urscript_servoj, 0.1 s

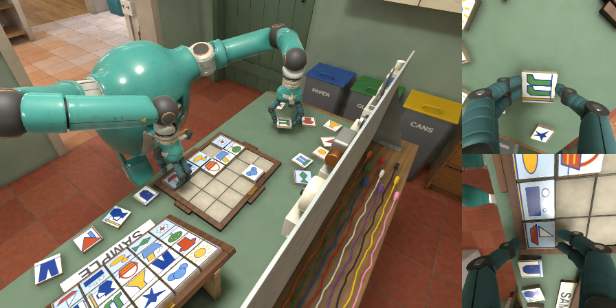R joints 145 73 -103 125 115 -75 67, 395 -149 55, -6 -1 -100, 99 12 -6, 58, tips 0 -37 146, 12 38 147, -12 38 147. L joints 105 91 -62 113 -76 95 -93, 465 310 66, 1 0 -100, -78 -63 -1, 51, tips 0 34 145, 12 -34 147, -12 -34 147. Torso joints 365. Base. Camera 907 -423 657, -51 52 -68, 70 71 2
servoj([2.5262, 1.2696, -1.8051, 2.1886, 2.0075, -1.3155, 1.1754]) # right
rq_move(138) # right
set_thumb([0.000, -0.037, 0.146]) # right
set_index([0.012, 0.038, 0.147]) # right
set_middle([-0.012, 0.038, 0.147]) # right
servoj([1.8366, 1.5915, -1.0834, 1.9717, -1.3346, 1.6585, -1.6173]) # left
rq_move(152) # left
set_thumb([0.000, 0.034, 0.145]) # left
set_index([0.012, -0.034, 0.147]) # left
set_middle([-0.012, -0.034, 0.147]) # left
set_torso([0.365])
set_base([0.000, 0.000, 0.0000])

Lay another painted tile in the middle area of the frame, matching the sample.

servoj([2.5583, 1.3541, -1.8207, 2.1947, 2.0221, -1.3581, 1.2385]) # right
rq_move(106) # right
set_thumb([0.000, -0.046, 0.146]) # right
set_index([0.012, 0.045, 0.147]) # right
set_middle([-0.012, 0.045, 0.147]) # right
servoj([1.9722, 1.4673, -1.1608, 1.9673, -1.3139, 1.6796, -1.1407]) # left
rq_move(183) # left
set_thumb([0.000, 0.026, 0.144]) # left
set_index([0.012, -0.027, 0.146]) # left
set_middle([-0.012, -0.027, 0.146]) # left
set_base([0.000, 0.000, 0.0002])
